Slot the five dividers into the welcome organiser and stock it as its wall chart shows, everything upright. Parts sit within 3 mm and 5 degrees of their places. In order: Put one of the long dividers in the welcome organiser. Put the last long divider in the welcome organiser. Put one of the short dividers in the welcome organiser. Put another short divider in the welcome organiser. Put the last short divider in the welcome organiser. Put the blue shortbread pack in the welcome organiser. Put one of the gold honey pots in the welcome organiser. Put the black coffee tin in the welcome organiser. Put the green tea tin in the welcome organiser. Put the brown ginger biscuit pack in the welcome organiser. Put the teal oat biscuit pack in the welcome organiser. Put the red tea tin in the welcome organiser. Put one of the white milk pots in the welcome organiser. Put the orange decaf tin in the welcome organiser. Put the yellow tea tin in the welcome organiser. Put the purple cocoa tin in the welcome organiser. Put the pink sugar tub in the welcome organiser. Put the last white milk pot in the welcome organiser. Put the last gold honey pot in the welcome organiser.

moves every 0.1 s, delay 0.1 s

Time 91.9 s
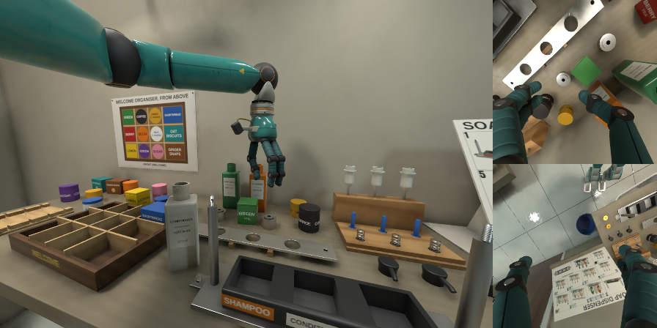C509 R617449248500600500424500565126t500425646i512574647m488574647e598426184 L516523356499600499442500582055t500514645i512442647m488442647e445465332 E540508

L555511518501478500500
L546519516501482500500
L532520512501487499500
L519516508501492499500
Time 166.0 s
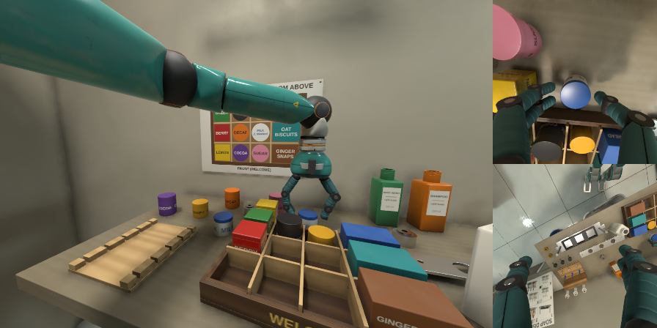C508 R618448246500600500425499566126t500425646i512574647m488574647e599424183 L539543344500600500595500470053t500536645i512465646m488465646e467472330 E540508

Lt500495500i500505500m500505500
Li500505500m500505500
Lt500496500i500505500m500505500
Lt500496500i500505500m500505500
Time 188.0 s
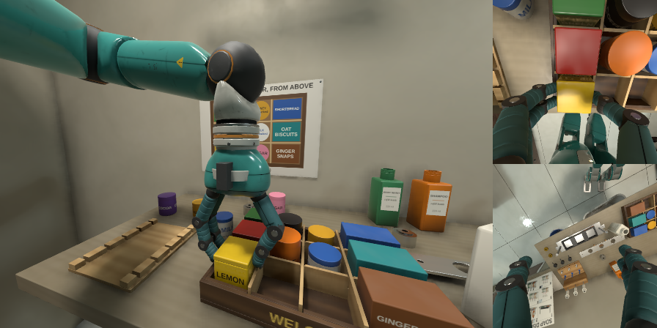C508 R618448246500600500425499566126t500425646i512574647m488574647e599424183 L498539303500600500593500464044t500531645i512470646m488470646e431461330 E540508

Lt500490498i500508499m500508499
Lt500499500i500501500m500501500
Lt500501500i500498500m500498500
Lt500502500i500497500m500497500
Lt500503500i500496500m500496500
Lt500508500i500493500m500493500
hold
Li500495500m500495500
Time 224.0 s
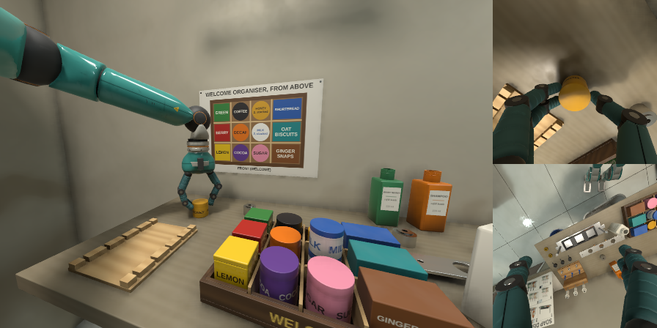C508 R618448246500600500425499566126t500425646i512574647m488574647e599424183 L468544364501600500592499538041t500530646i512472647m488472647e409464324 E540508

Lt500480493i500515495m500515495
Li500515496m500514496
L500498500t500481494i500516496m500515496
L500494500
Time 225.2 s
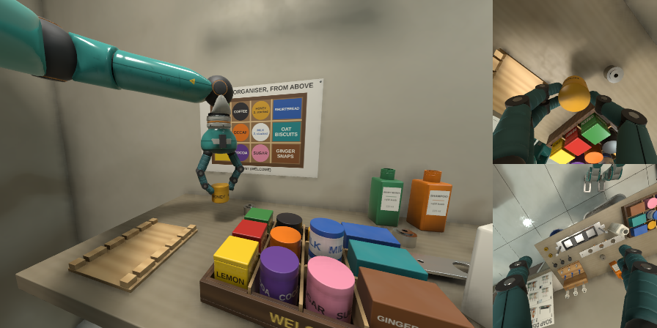C508 R618448246500600500425500566126t500425646i512574647m488574647e599424183 L491527350501600501594499535037t500528645i512474646m488474646e419461327 E540508

L556489465500502500500
L555496465499503500500
L555499466
L555500466500502500500
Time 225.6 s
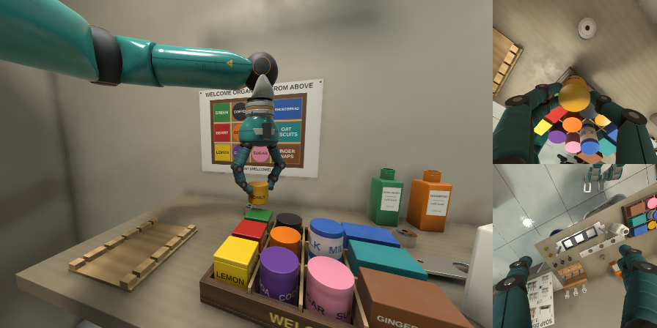C508 R618448246500600500425500566126t500425646i512574647m488574647e599424183 L514524335500600500595500532037t500528645i512474646m488474646e439463332 E540508

L552499467500502499500
L545500471500502499500e546500497
L534500478500502500500
L523500485
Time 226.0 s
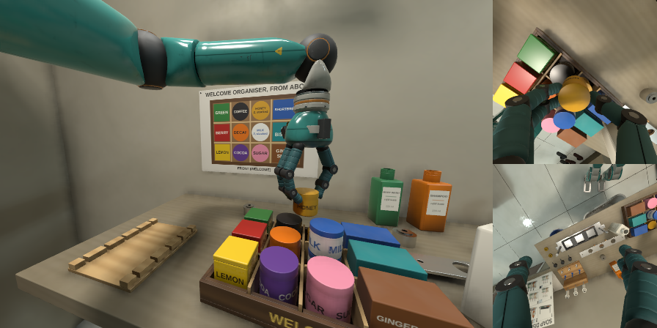C508 R618448246500600500425499566126t500425646i512574647m488574647e599424183 L533524322500600500596500529037t500528645i512474646m488474646e459464331 E540508

L513500492
L505500497500500499500
hold
hold
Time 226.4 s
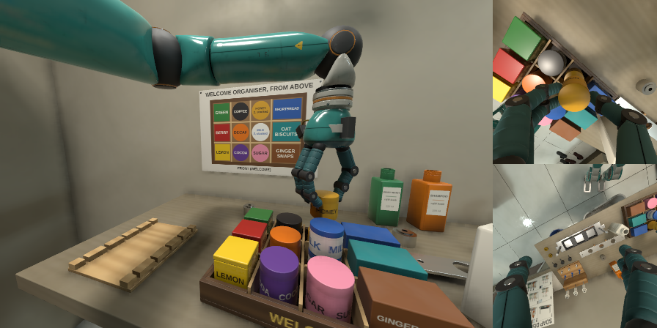C508 R618448246500600500425499566126t500425646i512574647m488574647e599424183 L537524320501600500596499529037t500528645i512474646m488474646e462464330 E540508

hold
hold
L500509501
L500517501500500501500
L500518500
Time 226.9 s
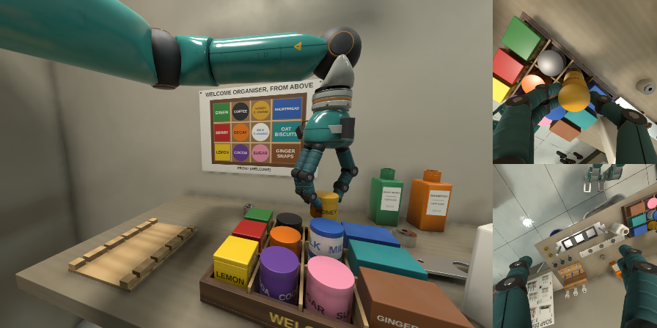C508 R618448246500600500425499566126t500425646i512574647m488574647e599424183 L537527320501600500596499529037t500528645i512474646m488474646e462466330 E540508

L501513500
L500509500
L500505500
L500503500
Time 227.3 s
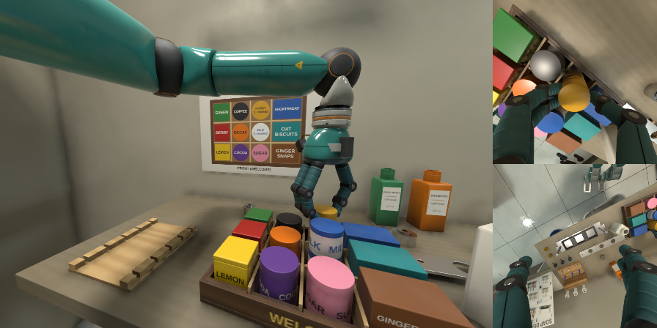C508 R618448246500600500425499566126t500425646i512574647m488574647e599424183 L537531320500600500596500529037t500528645i512474646m488474646e463468330 E540508

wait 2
Lt500490497i500508498m500507498
Lt500501500i500500501m500500501
Lt500502500i500498500m500498500
Lt500503500i500497500m500497500
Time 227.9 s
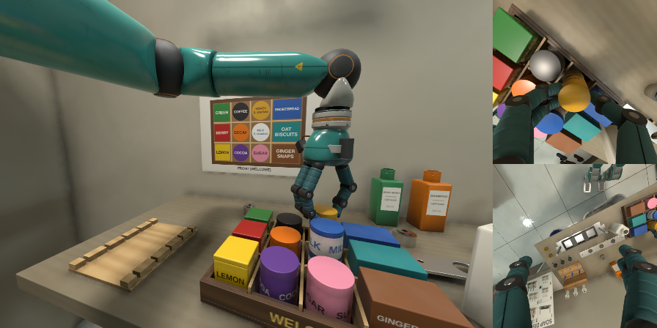C508 R618448246499600500425499566126t500425646i512574647m488574647e599424183 L537532320500600500596500529039t500529645i512473647m488473646e463468330 E540508

Lt500503500i500496500m500496500
Lt500508500i500492500m500492500
Lt500511500i500488500m500489500
Lm500490500
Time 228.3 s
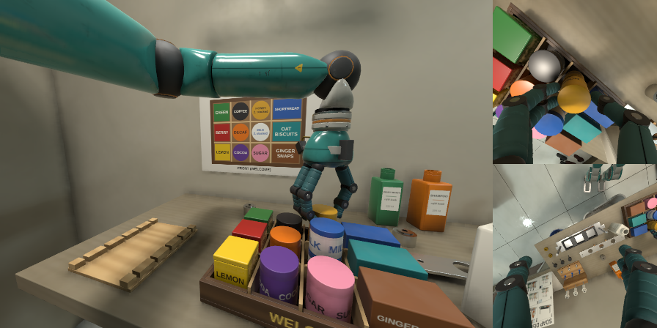C508 R618448246500600500425499566126t500425646i512574647m488574647e599424183 L537532320500600500596500529050t500535645i512467647m488467646e463468330 E540508

hold
hold
hold
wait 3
L500495500t500508500i500492500m500492500
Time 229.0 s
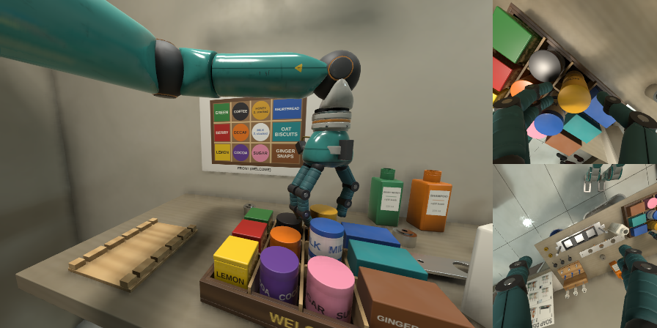C508 R618448246500600500425499566126t500425646i512574647m488574647e599424183 L537532320500600500596500529066t500542645i512459646m488459646e463468330 E540508

L500489500t500515500i500485500m500485500
L500478500
L501469498t500508500
L502463493
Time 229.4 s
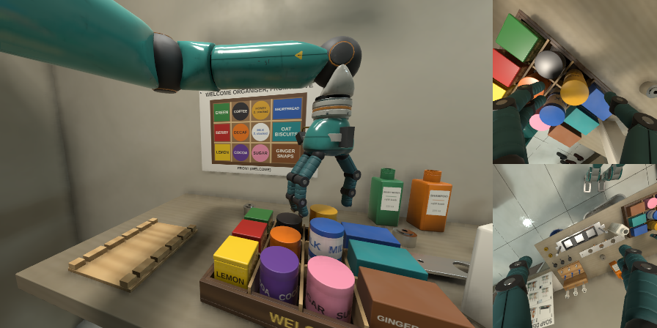C508 R618448246500600500425499566126t500425646i512574647m488574647e599424183 L537523320500600500596500529093t500556645i512445647m488446646e463464330 E540508

L503461486
L506459474
L508459465
L509462462
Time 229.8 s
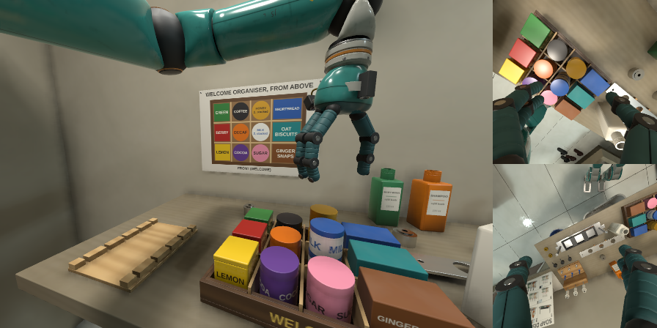C508 R618448246500600500425499566126t500425646i512574647m488574647e599424183 L539506310500600500596500529094t500556645i512445646m488445646e467455327 E540508

L508466464
L506475474
L503484484
L501493493
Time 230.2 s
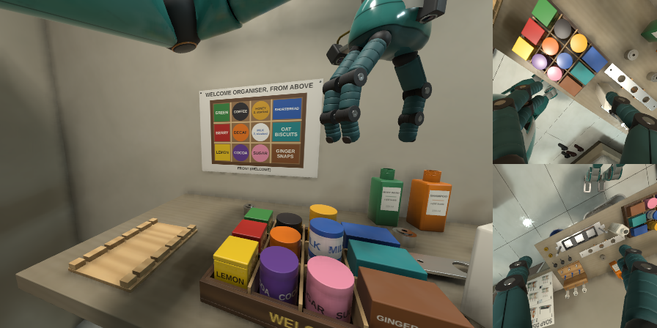C508 R618448246500600500425499566126t500425646i512574647m488574647e599424183 L541496299500600500596500529094t500556645i512445646m488445646e471450324 E540508

hold
hold
hold
hold
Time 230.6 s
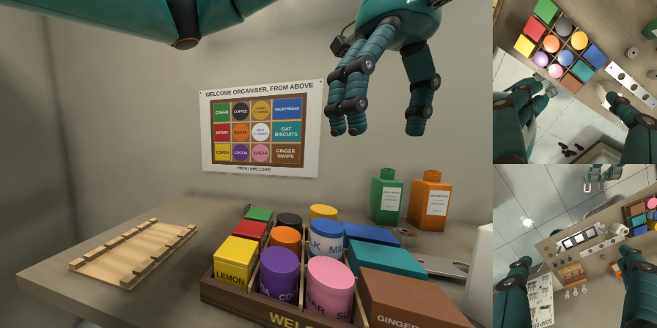C508 R618448246500600500425499566126t500425646i512574647m488574647e599424183 L542494297500600500596500529094t500556645i512445646m488445646e472449324 E540508

hold
hold
hold
hold
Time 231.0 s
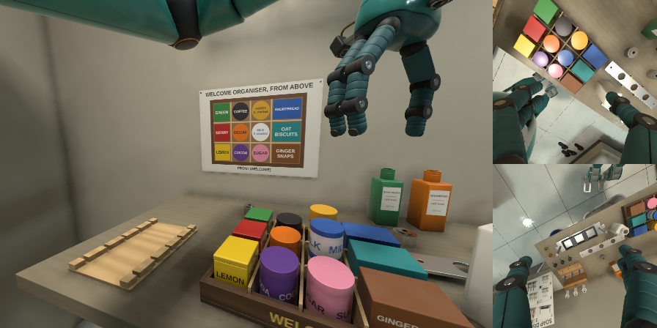C508 R618448246500600500425499566126t500425646i512574647m488574647e599424183 L542494298500600500596500529094t500556645i512445646m488445646e472449324 E540508

done
